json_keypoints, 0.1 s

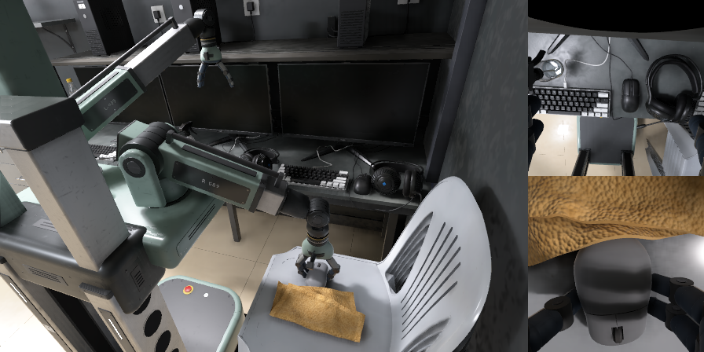R 130 -579 679, 0 0 -100, 2 100 0, 53, tips 0 -36 145, 12 35 147, -12 33 146. L 634 -44 1112, 0 0 -100, 0 -100 0, 126, tips 0 75 145, 12 -74 147, -12 -74 147. Camera -469 -697 1433, 77 34 -54, 34 -93 -9
{"right": {"points": [129.4, -579.6, 799.4, 129.1, -616.0, 679.3, 130.4, -542.6, 679.5], "thumb": [0.0, -36.3, 145.3], "index": [11.5, 35.3, 146.5], "middle": [-11.5, 33.0, 146.4]}, "left": {"points": [634.2, -44.2, 1231.8, 634.4, -117.2, 1111.7, 634.3, 28.9, 1111.8], "thumb": [0.0, 75.2, 145.4], "index": [11.5, -74.1, 146.5], "middle": [-11.5, -74.1, 146.5]}}

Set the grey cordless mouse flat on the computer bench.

{"right": {"points": [143.7, -579.4, 807.3, 143.5, -608.3, 687.2, 144.6, -550.0, 687.4], "thumb": [0.0, -23.5, 142.8], "index": [11.5, 24.6, 144.7], "middle": [-11.5, 24.1, 145.2]}, "left": {"points": [634.4, -44.2, 1231.7, 634.5, -117.3, 1111.7, 634.4, 28.8, 1111.7]}}
